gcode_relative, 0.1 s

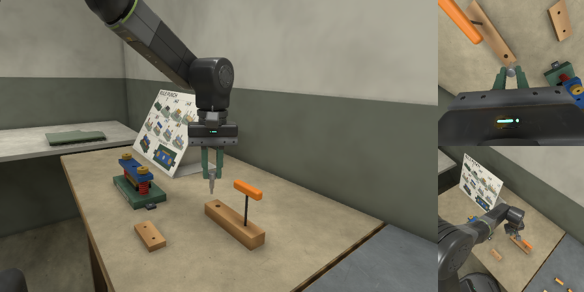R 540 189 114, 1 0 -100, -96 29 -1, 21. Base. Camera 330 -331 342, 38 88 -28, 92 -39 2

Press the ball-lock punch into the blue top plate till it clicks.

G91 G1 X-12.8 Y16.8 Z7.3 A0.0 B0.0 C0.0 S0.0
